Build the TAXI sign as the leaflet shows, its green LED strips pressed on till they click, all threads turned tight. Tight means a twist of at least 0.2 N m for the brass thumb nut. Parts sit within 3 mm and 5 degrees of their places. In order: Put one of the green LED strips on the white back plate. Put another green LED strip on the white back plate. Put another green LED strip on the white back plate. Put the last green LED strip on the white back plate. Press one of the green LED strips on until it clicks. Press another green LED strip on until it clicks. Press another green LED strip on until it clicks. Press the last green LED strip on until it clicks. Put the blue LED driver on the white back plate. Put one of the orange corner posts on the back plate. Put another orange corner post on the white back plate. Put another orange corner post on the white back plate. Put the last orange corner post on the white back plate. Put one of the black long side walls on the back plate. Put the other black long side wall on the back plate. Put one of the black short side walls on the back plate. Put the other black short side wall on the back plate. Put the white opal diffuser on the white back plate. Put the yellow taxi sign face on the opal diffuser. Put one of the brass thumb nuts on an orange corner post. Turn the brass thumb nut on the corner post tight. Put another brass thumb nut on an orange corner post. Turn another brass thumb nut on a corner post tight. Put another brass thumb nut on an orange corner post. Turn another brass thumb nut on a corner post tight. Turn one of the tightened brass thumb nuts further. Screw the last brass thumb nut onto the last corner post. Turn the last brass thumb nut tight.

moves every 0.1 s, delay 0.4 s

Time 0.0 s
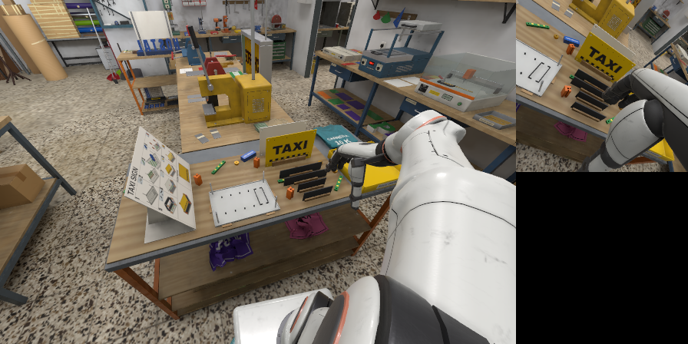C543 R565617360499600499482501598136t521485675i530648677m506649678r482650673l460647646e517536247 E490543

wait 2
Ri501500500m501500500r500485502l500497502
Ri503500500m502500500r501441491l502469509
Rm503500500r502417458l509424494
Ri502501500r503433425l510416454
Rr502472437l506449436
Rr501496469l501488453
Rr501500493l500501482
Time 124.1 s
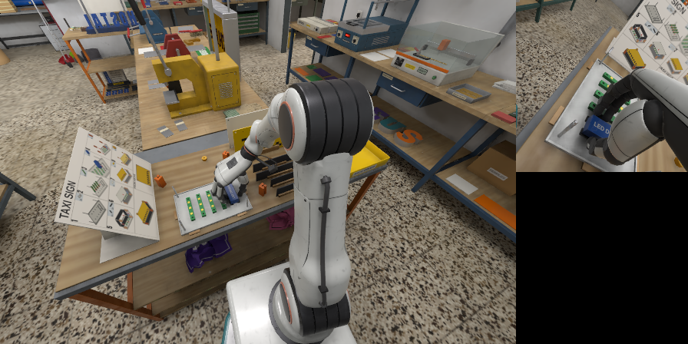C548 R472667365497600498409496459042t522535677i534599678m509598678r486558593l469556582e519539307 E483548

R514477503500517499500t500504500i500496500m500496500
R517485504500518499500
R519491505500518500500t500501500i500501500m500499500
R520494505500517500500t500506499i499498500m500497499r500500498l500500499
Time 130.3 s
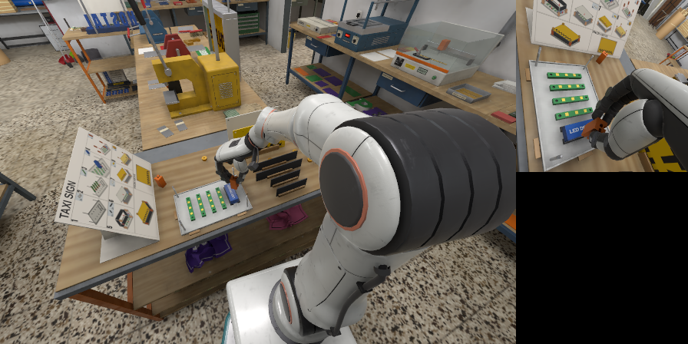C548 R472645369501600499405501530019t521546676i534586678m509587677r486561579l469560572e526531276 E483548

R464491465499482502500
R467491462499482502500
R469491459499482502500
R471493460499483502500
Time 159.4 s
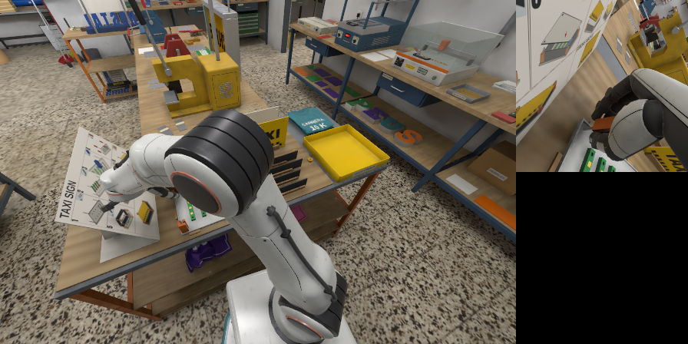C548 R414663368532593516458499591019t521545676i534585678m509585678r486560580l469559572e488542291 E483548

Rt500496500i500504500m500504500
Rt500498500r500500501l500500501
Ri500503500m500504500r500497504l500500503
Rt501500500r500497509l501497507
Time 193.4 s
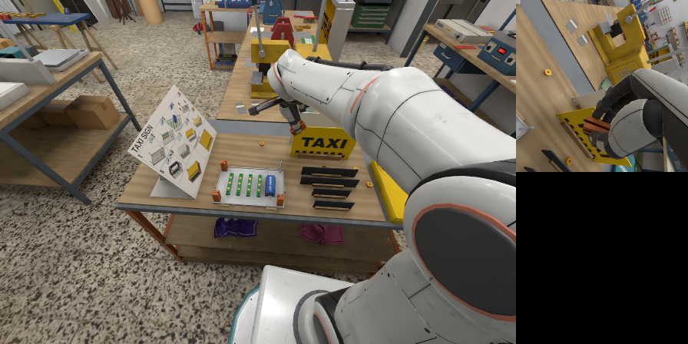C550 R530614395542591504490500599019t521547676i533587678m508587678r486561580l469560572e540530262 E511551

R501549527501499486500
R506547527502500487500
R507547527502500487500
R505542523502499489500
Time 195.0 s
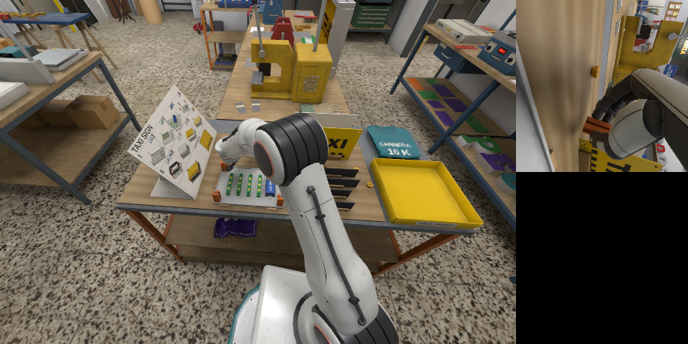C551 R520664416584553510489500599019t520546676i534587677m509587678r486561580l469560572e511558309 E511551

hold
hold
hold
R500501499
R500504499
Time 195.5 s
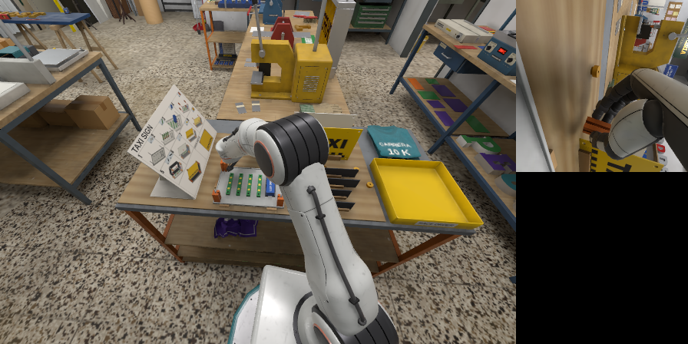C551 R520664416584553510489500599020t520546676i533587678m509587678r486561580l469560572e512558309 E511551

R501506499t501510498
R501506499t501508498i500497499m500496499
Rt500503500i500499500m500499500
Rt500499500i500501500m500501500
Ri500501500m500501500
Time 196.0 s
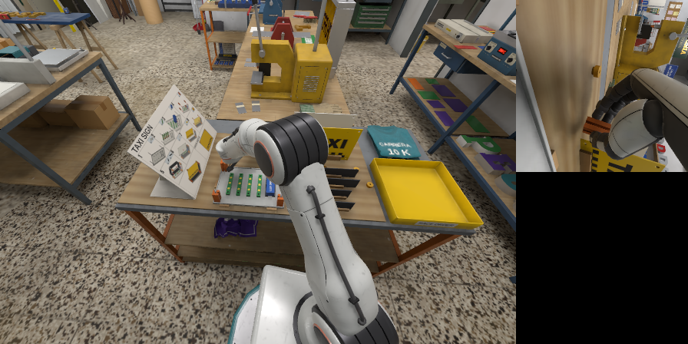C551 R520665416584553510489500599020t520546676i533587678m509587678r486561580l469560572e511558309 E511551

Rt500498500i500502500m500502500
Ri500503500m500503500
Rt500496500i500504500m500504500
Rr500499502l500499502
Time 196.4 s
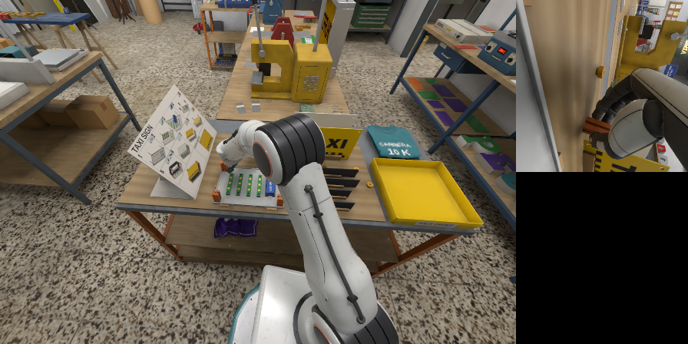C551 R520667417584553510489500599022t520545677i534588678m509588678r486561580l469560572e511559310 E511551

Ri500502500r500500505l500500504
Rt501499500m500501500r500498505l500498505
Rt501499500i500501500r500495506l501497508
Rr500497506
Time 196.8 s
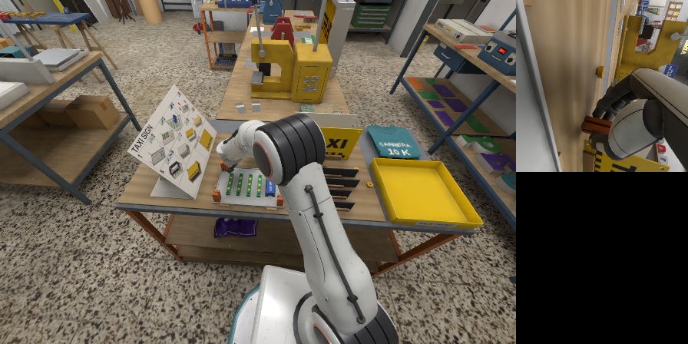C551 R520667417584553510489500599027t520543677i534591678m509592678r486561580l469560572e511559310 E511551

Rr500498505l501500502
Rl501500502
Rr500500503l501500502
R501497499
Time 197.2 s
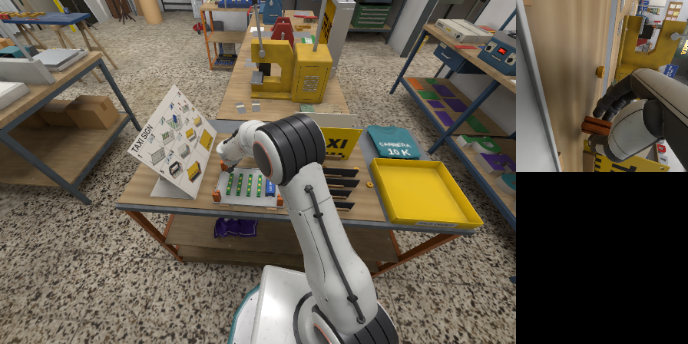C551 R520667417584553510489500599032t521540677i534593678m509593678r486558586l469557579e511559310 E511551

R501485499500500503500r500501502l500499502
R501471499499501507500
R502456499499501510500
R503449499499500512500
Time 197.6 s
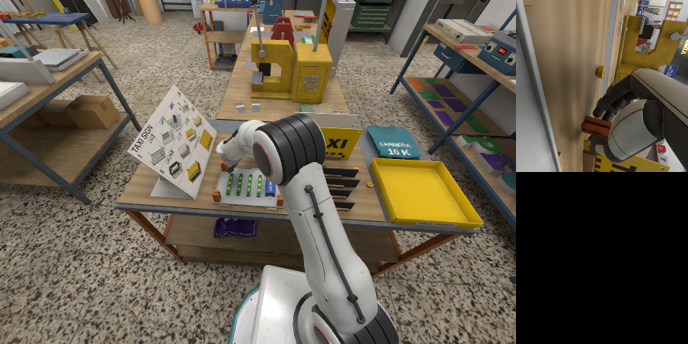C551 R520667416584553510489500599033t521540677i534593678m509594678r486556592l470556583e511559310 E511551

R503451499498500514500
R504461499498500516500t500499500i500501500m500501500
R504481500498501517500
R505498500498501518500
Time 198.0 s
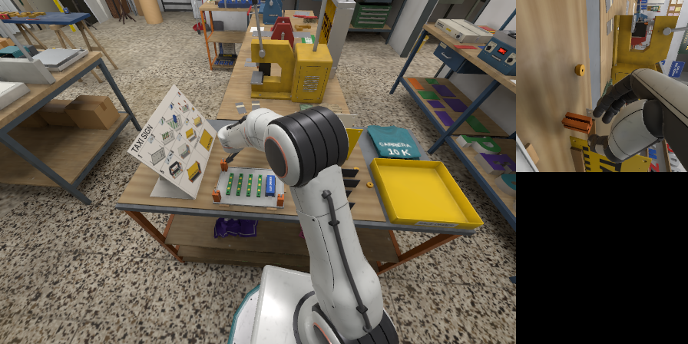C551 R520653416578562509489500599033t521540677i534593678m509594678r486557593l469555585e516552304 E511551

R506511500498500519500
R507516500498500519500
R507519500498501519500
R506519500499501519500
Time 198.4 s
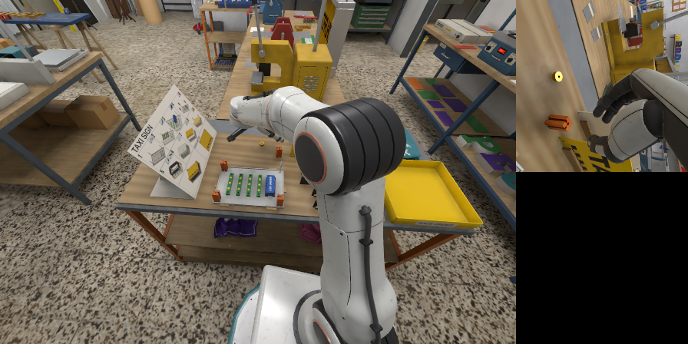C550 R521642417561579506490501599034t521539677i534594678m509594678r486557593l469555585e525542295 E511551

R506517499499500517500
R505513499499500514500
R503508499500500508500
R502503498500500503500
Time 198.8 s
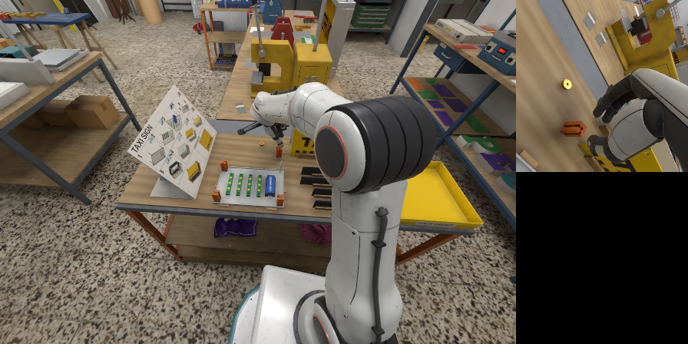C551 R521650417537593503490501599034t521539677i534594678m509595678r486557593l469555585e531541293 E511551

hold
hold
R501509499
R501518499
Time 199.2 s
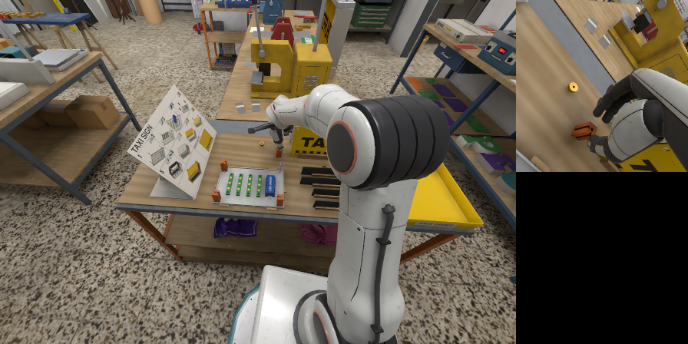C551 R522655417521598501490501599035t521539677i534594678m509595678r486557593l469555585e534541294 E511551

R500519498500501500500
R500512499
R500506498
R501501498
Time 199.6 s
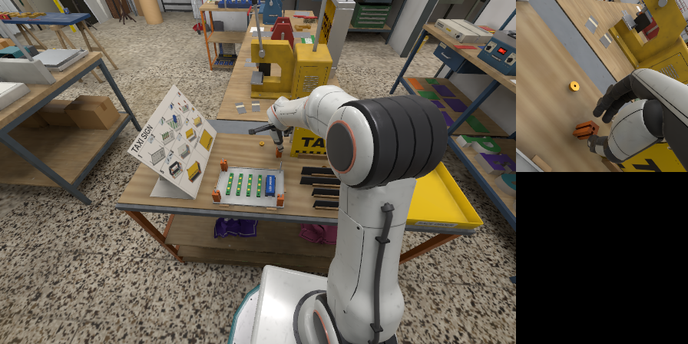C550 R522658417521598501490501599035t521539677i534594678m509595678r486557593l469555585e535541295 E511551

hold
hold
Rt500503500i500498500m500496500
Rt500506500i500496500m500494500
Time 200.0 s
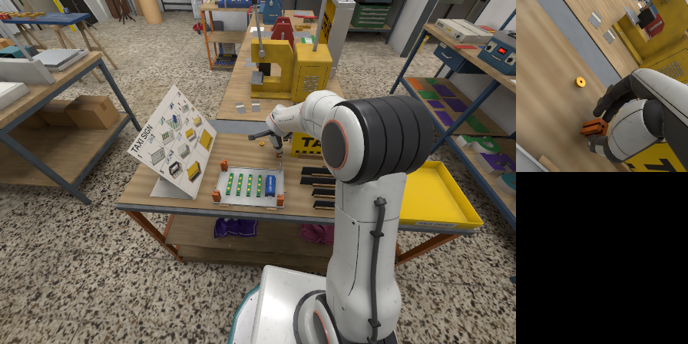C551 R522663417521598501491501600035t521539677i534594678m509595678r486557593l469555585e534543298 E511551

R501499499i500496500m500494500
Rt500505500i500495500m500494500
Rt500504500i500495500m500494500
Rt500499500i500495500m500499499
Rt500501499i500499500m500498499
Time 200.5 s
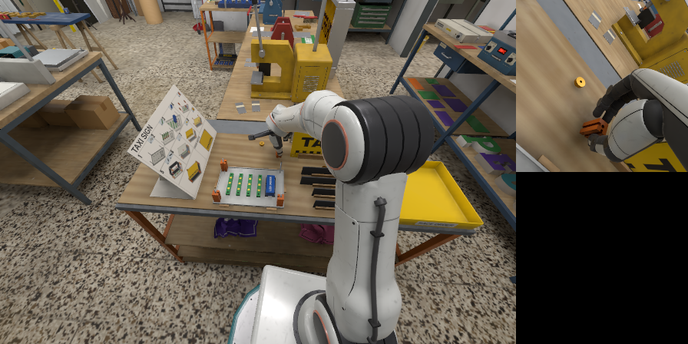C551 R522663417521598501491501600029t521542677i534592678m509591678r486557593l469555585e534543298 E511551

Rt501507498i500499499m500496498r500500499l501500499
Rt501513497i499498499m500494498r500500496l501501496
Rt501515496i499495498m500493497
Rr500500496l501501496
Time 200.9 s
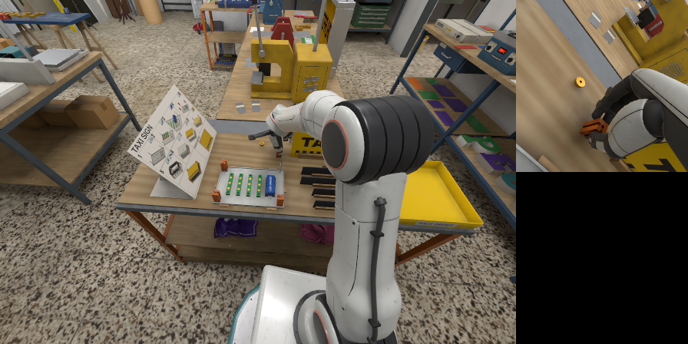C551 R522663417521598501491501600021t521544677i534587678m509586679r486557593l469555585e534543298 E511551

Rt501512497r500500496l501501496
Rr500500496
Rt500512497r500501496l500501497
Rr500501496l500501497
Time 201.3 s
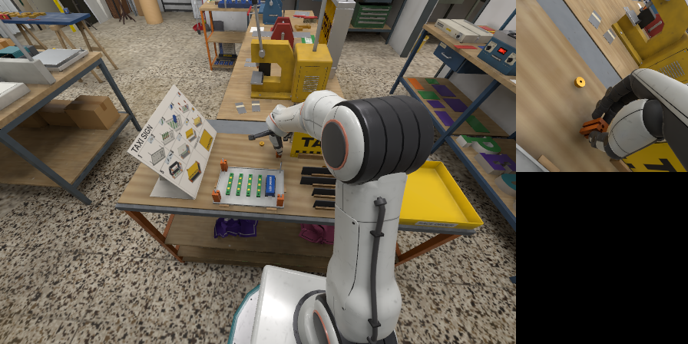C551 R522663417521598501491501600019t522546676i534587678m509586678r486557590l470556581e534543298 E511551

R501497499
R501487499m499493498r499501497l500501497
R501475498
R501463496r499502498l500501498
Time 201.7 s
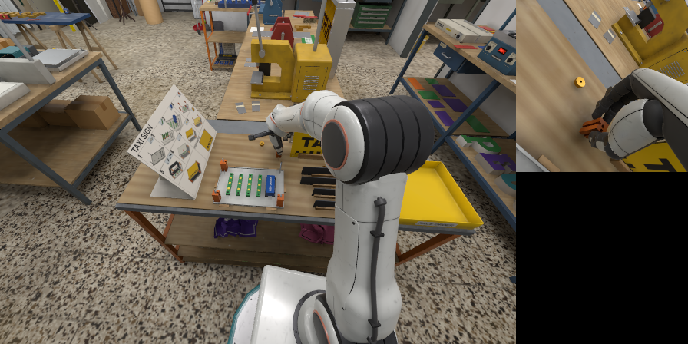C551 R522663417521598501491501600019t522546676i534587678m509586678r486557585l470557577e534543298 E511551

R500457492500501500500
R500459482500503500500
R500468470500505500500r500502499
R500476461501507500500
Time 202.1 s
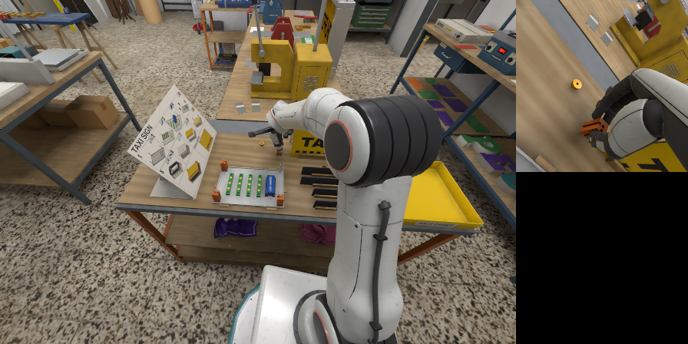C551 R522658417521598501491501600019t522546677i534587678m509586678r486558581l469559574e534541295 E511551

R500483457500508500500
R500491458500508500500
R500498464499506499500
R500507476499504499500
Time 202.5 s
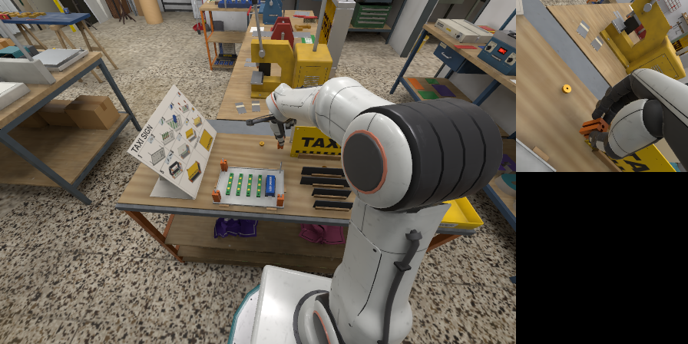C551 R522642409521598501495500600019t522546677i534587678m509585678r486560580l469559573e536535283 E511551

R500513488
R501510496
R501504498
hold
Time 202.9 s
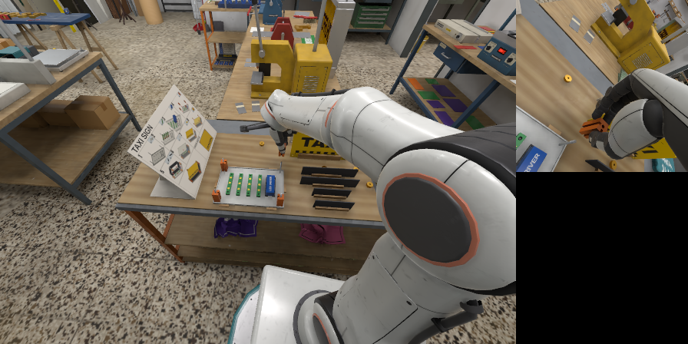C550 R522637393521598501506498600019t522546677i534587678m509585678r486561580l469559573e538531268 E511551

hold
R500502500499497499500
R500505500498494498500
R501506499498495499500
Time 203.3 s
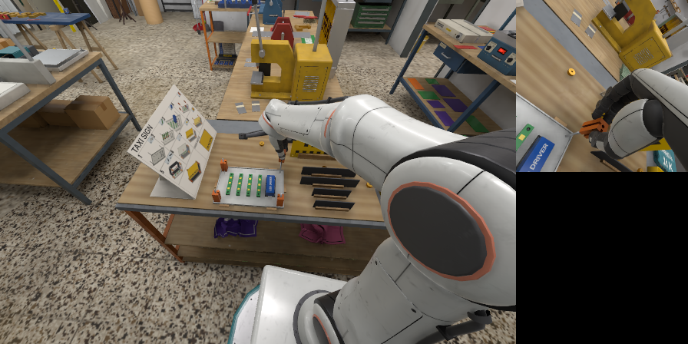C550 R522641389521598500507498600019t522546677i534587678m509585678r486561580l469559573e538531267 E511551

R501506499
R501504499
R501501499501500500500
hold
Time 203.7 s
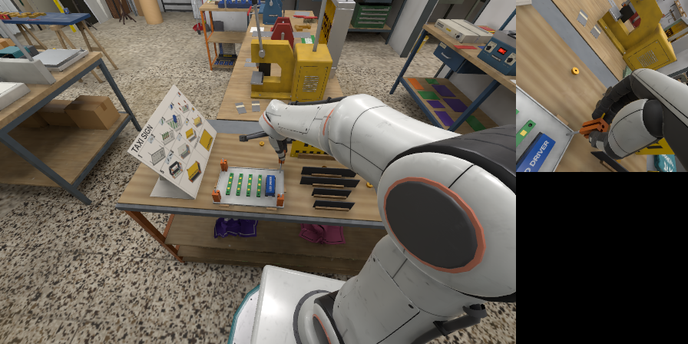C550 R522642389523597499502500600019t522546677i534587678m509585678r486561580l469559573e538531268 E511551

hold
R500511498
R499523498
R500529498
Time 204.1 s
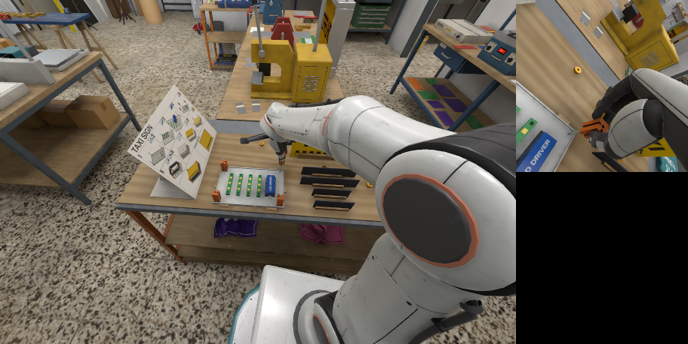C550 R522644389523597500501500600019t522546677i534587678m509585678r486561580l469559573e538531269 E511551

R500528499
R500524498
R500517498
R500511498
